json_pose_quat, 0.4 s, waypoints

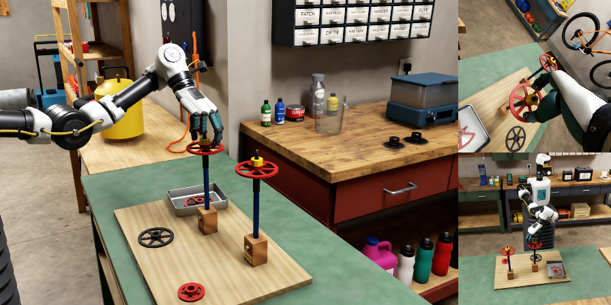R 655 -240 299, 0 0 -100, 25 -97 -1, 60, tips 15 9 126, 24 82 125, 6 86 125, -10 41 66, -22 39 59. Base. Camera 129 -1136 650, 52 78 -35, 83 -56 -1
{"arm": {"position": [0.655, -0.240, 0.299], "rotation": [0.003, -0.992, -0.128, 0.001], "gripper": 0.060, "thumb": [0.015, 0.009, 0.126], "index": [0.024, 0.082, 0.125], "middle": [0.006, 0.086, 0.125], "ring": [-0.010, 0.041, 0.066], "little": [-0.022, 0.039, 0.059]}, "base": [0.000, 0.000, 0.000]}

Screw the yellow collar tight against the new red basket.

{"arm": {"position": [0.655, -0.239, 0.299], "rotation": [0.004, -0.877, -0.481, 0.003], "gripper": 0.035, "thumb": [0.015, 0.022, 0.125], "index": [0.024, 0.071, 0.125], "middle": [0.006, 0.072, 0.125], "little": [-0.021, 0.039, 0.059]}}
